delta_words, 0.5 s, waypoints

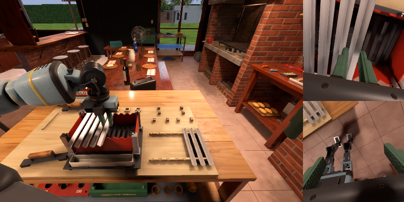R 338 192 155, 0 100 0, 96 0 -29, 110. L -181 365 374, 0 100 1, 100 0 1, 19. Base. Head 17 34. Camera 526, 0 56 83, 100 0 0

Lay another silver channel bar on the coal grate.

R right 0 L right 0 open 15 B500500500
